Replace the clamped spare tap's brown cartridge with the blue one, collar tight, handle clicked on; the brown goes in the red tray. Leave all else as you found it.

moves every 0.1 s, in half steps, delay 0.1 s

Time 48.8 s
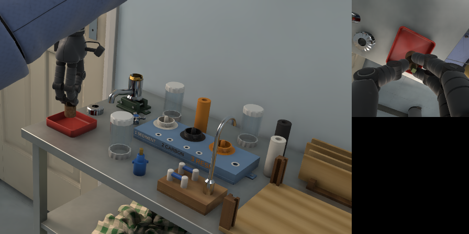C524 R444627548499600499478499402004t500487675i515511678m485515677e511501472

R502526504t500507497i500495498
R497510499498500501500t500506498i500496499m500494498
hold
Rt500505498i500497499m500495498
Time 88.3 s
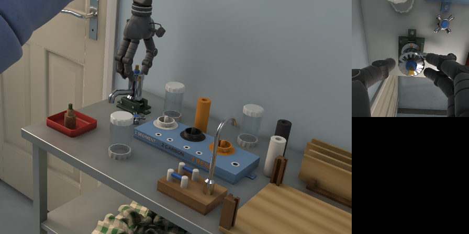C524 R485618593500600499448500414055t500461676i515538678m485538678e489492486

R496498500502392499500e457470507
R496498500503392501500
R495496498500394500500
R497496499500400500500e477492508
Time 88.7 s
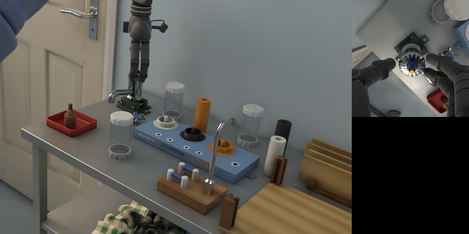C524 R485618593500600500528500404055t500461676i515538678m485538678e480485487

R496496500500404500500e498504505
R499498498502408499500e506508504
R497498499502408499500e503508503
R497498497500428500500e503508505
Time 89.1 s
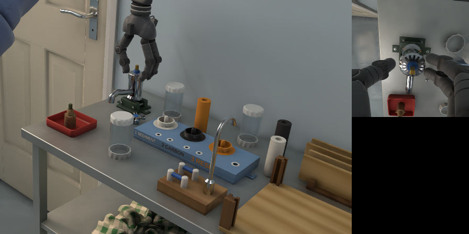C524 R485618593500600500585500448055t500461676i515538678m485538678e477482487

R495498498500464500500
hold
R497498499
hold
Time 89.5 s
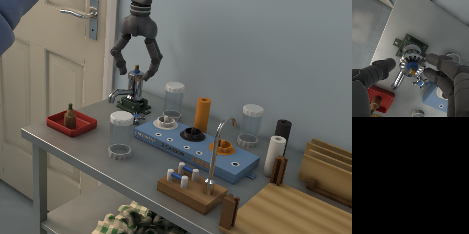C524 R485618593500600500598500479055t500461676i515538678m485538678e477482487

hold
Rt500503500i500495499m500496500e507514506
R497496499500502500500t500504500i500495499
Rt500504500i500495500m500495500
R497498499500502500500t500504500i500496500m500495500
